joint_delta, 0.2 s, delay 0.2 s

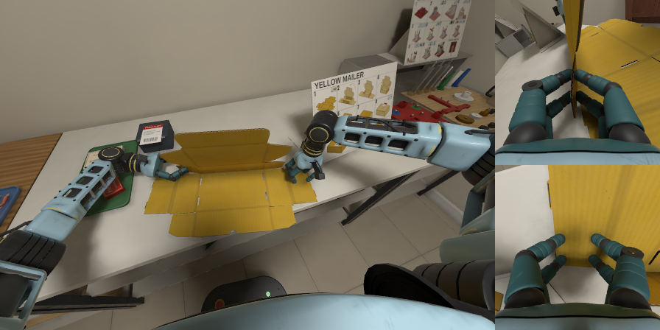R joints 96 64 -107 113 86 -77 -38, 439 -266 18, 3 0 -100, 4 100 0, 35, tips 19 -25 131, 19 26 131, -19 26 131, -19 -26 131. L joints 49 38 -51 58 134 -86 -32, 519 137 47, -16 -96 -24, -88 25 -40, 0, tips 18 1 128, 19 -12 129, -19 -10 128, -19 3 128. Torso joints 608. Base. Head -10 50. Camera 128 -14 503, 63 -12 -77, -18 -98 0

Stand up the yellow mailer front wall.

R496501497500493507501503t500497501i500499501m500501500r500500500 L451533515548555578668501t500490494i500528483m501518492r500467470 B500500500
